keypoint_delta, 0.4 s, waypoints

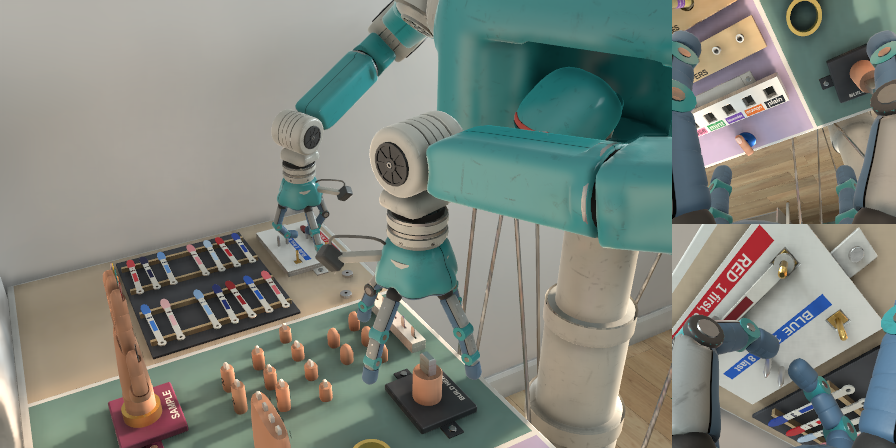R -91 625 1130, -3 100 8, -90 0 -44, 14, tips 0 -14 111, 92 0 112, 0 14 112, -90 0 113. L 67 455 584, 0 100 0, -72 0 69, 126, tips 0 73 123, 73 0 123, 0 -73 123, -73 0 123. Base. Camera 666, -2 47 88, 100 4 0

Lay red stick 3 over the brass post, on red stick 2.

R414497371503501485511501488t500501500i504500496m500499499r494500495 L500500500 B500500500
